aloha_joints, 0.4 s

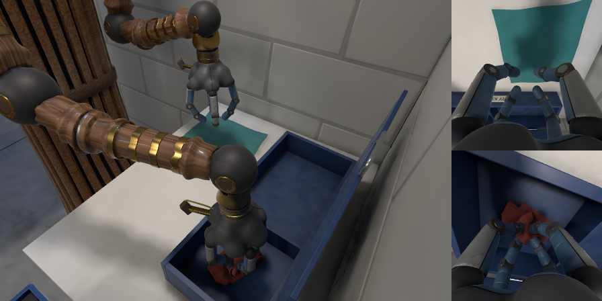R joints 8 26 -25 66 9 -85 -45, 737 -156 46, 9 0 -100, 50 87 4, 18, tips 0 -18 177, 14 2 177, -1 19 176, -13 0 177. L joints 24 -13 -33 123 -8 -106 -42, 453 144 148, 9 -1 -100, -66 74 -7, 46, tips 0 33 179, 33 0 179, 0 -33 179, -33 0 179. Torso joints 601. Base. Camera 879 -431 667, -40 61 -68, 83 56 1
[0.419, -0.228, -0.583, 2.148, -0.134, -1.857, -0.737, 0.23, 0.000, 0.033, 0.179, 0.033, 0.000, 0.179, 0.000, -0.033, 0.179, -0.033, 0.000, 0.179, 0.138, 0.448, -0.440, 1.157, 0.158, -1.480, -0.781, 0.09, 0.000, -0.018, 0.177, 0.014, 0.002, 0.177, -0.001, 0.019, 0.176, -0.013, 0.000, 0.177, 0.601, 0.000, 0.000, 0.000]

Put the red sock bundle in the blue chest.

[0.419, -0.228, -0.583, 2.148, -0.134, -1.858, -0.737, 0.23, 0.000, 0.033, 0.179, 0.033, 0.000, 0.179, 0.000, -0.033, 0.179, -0.032, 0.000, 0.179, 0.139, 0.449, -0.441, 1.154, 0.159, -1.479, -0.789, 0.26, 0.000, -0.037, 0.179, 0.037, 0.000, 0.178, 0.000, 0.037, 0.179, -0.037, 0.000, 0.179, 0.600, 0.000, 0.000, 0.000]
